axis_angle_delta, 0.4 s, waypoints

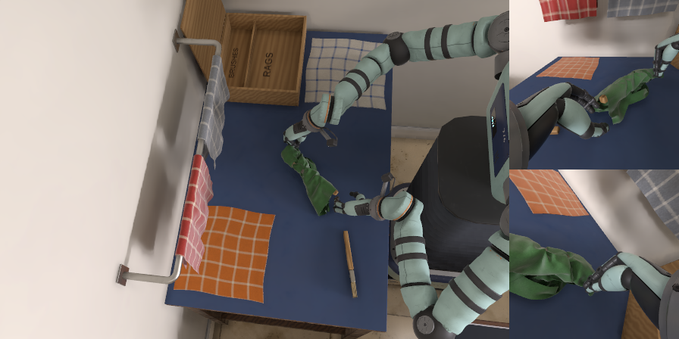R 588 -52 65, -1 0 -100, 98 17 -1, 0, tips 9 36 105, 18 35 103, 5 46 108. L 431 103 64, 28 -58 -76, -87 -49 5, 30, tips 13 -18 104, 17 -61 105, 3 -61 105. Base. Camera 519 560 1364, 13 -37 -92, -99 -12 -9

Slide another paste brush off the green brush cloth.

right position: 0.0 0.0 0.0; thumb: 0.6 2.2 -0.9; index: -0.2 -0.7 -0.4; middle: -0.1 -1.2 -0.6
left position: 1.1 -1.2 -2.4; rotation: -0.50 -0.84 -0.20 5.3; gripper: 3.0; thumb: 0.0 0.0 0.0; index: 0.0 0.0 0.0; middle: 0.0 0.1 0.0
base: 0.0 0.0 0.0
